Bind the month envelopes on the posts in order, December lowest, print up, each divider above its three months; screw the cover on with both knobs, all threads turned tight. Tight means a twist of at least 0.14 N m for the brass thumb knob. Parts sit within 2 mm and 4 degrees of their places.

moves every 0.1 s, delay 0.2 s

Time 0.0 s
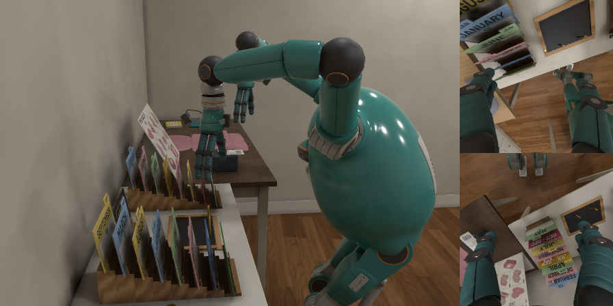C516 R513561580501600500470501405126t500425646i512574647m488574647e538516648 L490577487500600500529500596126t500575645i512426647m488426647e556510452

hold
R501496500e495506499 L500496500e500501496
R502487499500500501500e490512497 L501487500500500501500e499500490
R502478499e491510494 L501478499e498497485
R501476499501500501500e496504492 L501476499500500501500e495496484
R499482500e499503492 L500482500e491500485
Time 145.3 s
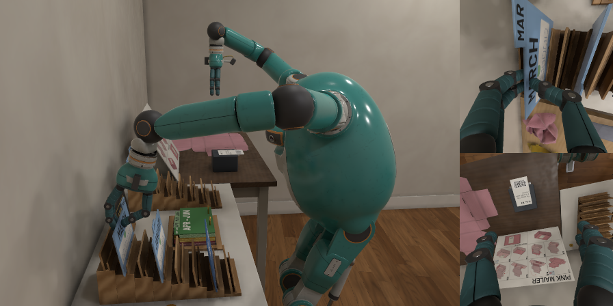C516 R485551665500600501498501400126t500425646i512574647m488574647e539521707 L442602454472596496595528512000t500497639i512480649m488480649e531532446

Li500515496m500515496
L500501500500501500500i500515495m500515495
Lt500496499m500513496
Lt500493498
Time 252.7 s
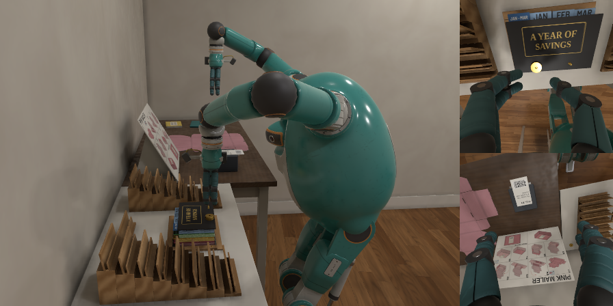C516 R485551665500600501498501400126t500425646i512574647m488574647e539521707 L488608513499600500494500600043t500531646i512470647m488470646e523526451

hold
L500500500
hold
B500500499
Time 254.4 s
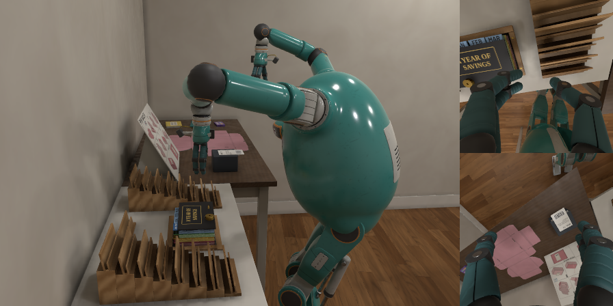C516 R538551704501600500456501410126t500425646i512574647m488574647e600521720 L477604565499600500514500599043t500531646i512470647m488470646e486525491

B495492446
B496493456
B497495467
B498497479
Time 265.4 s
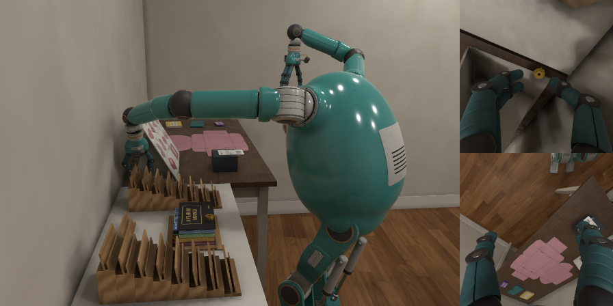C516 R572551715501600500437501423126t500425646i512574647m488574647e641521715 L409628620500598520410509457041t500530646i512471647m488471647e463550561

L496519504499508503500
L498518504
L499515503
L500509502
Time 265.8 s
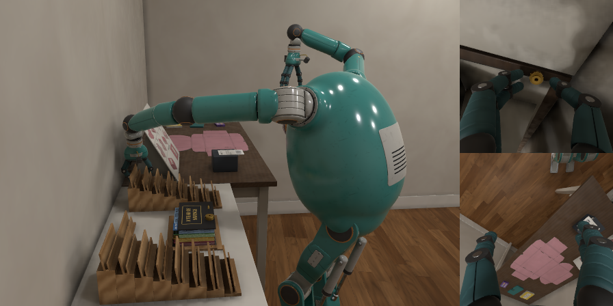C516 R572551715501600500437501423126t500425646i512574647m488574647e641521715 L407636622499598518405505468041t500530646i512471647m488471647e465556567

L499503501
hold
hold
Lt500497501i500504500m500505500
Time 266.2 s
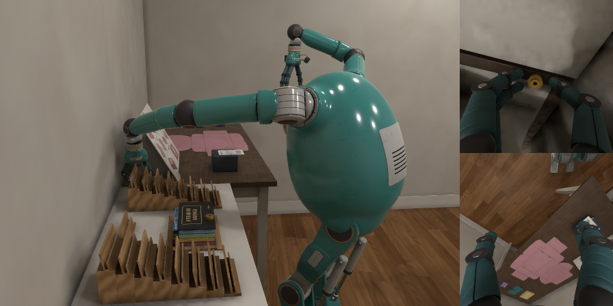C516 R572551715501600500437501423126t500425646i512574647m488574647e641521715 L407639623498598518405504468040t500529645i512471647m488471647e466559570

Lt500489501i500512500m500512500
L501502501t500491500i500509500m500508500
L502502501t500494498i500504499m500504499
Lt500489496i500508497m500509497
Lt500486495i500510497m500511496
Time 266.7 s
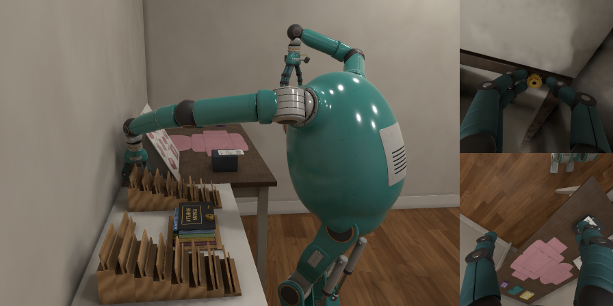C516 R572551715501600500437501423126t500425646i512574647m488574647e641521715 L407639623497598518405503468026t500522646i512479647m488479647e466559570

Lm500510497
Lt500490497m500510497
Lt500493498i500505499m500509498
Lt500494498i500504499m500507498
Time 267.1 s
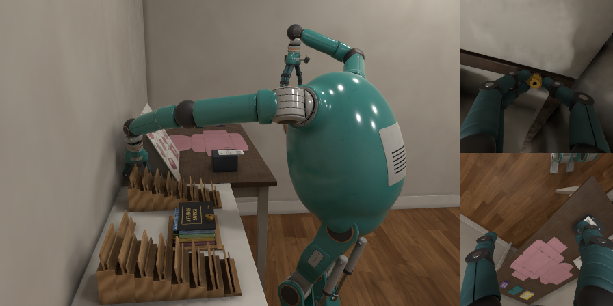C516 R572551715501600500437501423126t500425646i512574647m488574647e641521715 L407639623498598518405504468017t500517644i512483645m488482646e466559570

hold
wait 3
L500497499
L500493499
L500490499
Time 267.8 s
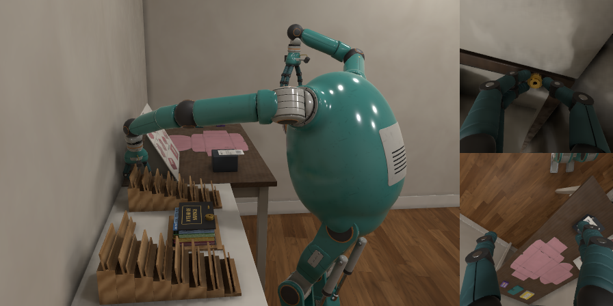C516 R572551715501600500437501423126t500425646i512574647m488574647e641521715 L407639623498598518405504468018t500518644i512483645m488482646e466559570

L500491499
L500494499
hold
hold
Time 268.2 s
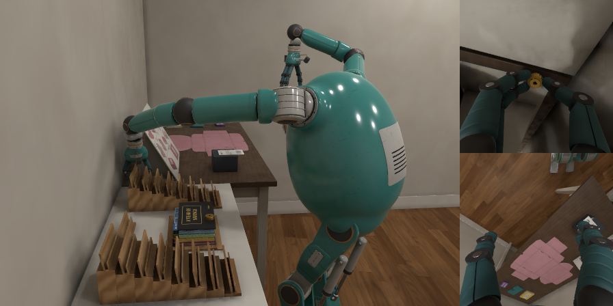C516 R572551715501600500437501423126t500425646i512574647m488574647e641521715 L407636622498598518405504468018t500518644i512483645m488482646e465557568

hold
hold
L500493499
L500485498
L500480496500501500500
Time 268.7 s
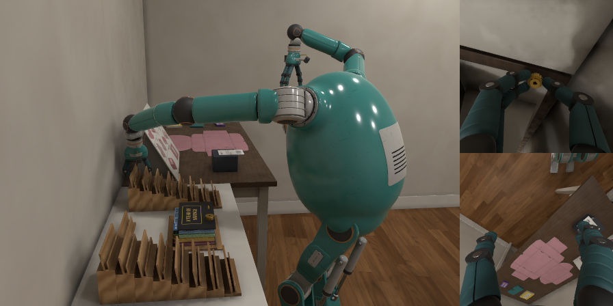C516 R572551715501600500437501423126t500425646i512574647m488574647e641521715 L407635622498598518405504468018t500518644i512483645m488482646e465556567

L502480496499503501500
L504482493499504502500
L507485491499505503500
L510491489499507504500
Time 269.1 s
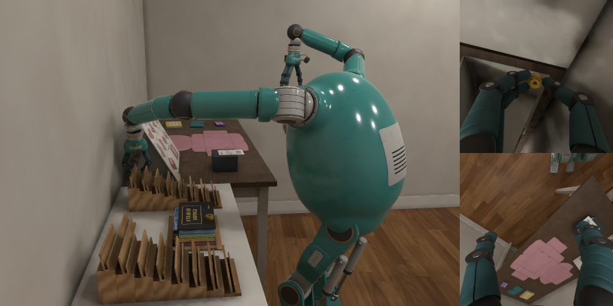C516 R572551715501600500437501423126t500425646i512574647m488574647e641521715 L408627621498598518404503471018t500518644i512483645m488482646e464551563

L512495488498509505500e499482477
L513498488497510507500
L514501488497511509500
L516502489496513510500
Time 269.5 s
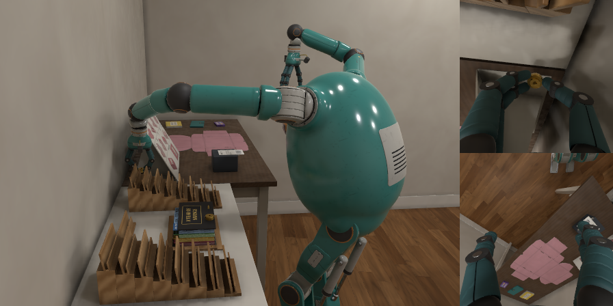C516 R572551715501600500437501423126t500425646i512574647m488574647e641521715 L412623615493598516402496482018t500518644i512483645m488482646e463544554

L517502491495513511500
L518502494494513512500
L518501497493512512500
L518501499492512511500
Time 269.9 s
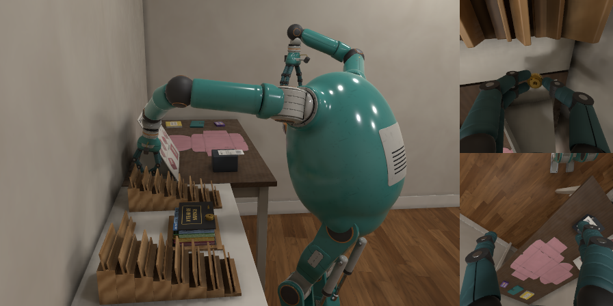C516 R572551715501600500437501423126t500425646i512574647m488574647e641521715 L419624611480597512402479502018t500518644i512483645m488482646e463537545

L519501501492512511500
L519502503492512511500
L519501505491512511500
L518501506490512511500
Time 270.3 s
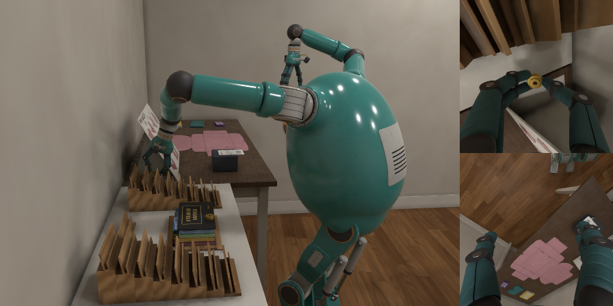C516 R572551715501600500437501423126t500425646i512574647m488574647e641521715 L427624611465593506409464523018t500518644i512483645m488482646e464534544

L517501506489511511500
L518501507489511510500
L518501508489511510500e502497527
L517500508488510510500e503498529
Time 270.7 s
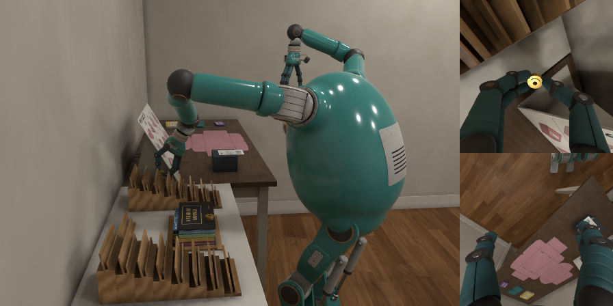C516 R572551715501600500437501423126t500425646i512574647m488574647e641521715 L434625613450587499422456544018t500518644i512483645m488482646e464533550

L517500508488510510500e503501529
L517502508487510509500
L517502508487509509500
L517500508487509509500
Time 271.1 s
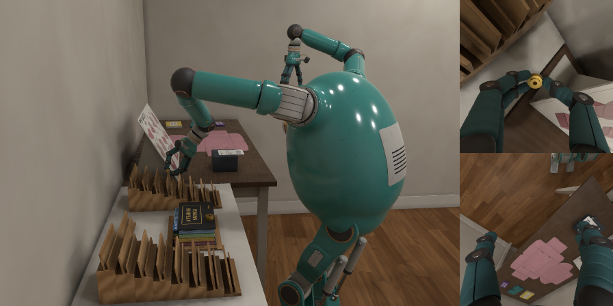C516 R572551715501600500437501423126t500425646i512574647m488574647e641521715 L441625617437578493438455564018t500518644i512483645m488482646e465533562

L517501508486508509500
L517501508485508509500
L517502508485508508500
L517502507485507508500
